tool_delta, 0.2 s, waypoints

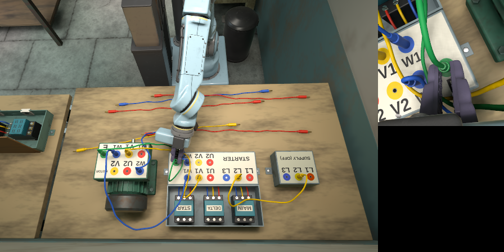R -63 701 191, -18 72 -67, -97 -1 25, 10. Base. Camera 779, -4 92 40, 100 4 0

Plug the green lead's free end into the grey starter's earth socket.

R492499507500497500490 B500500500
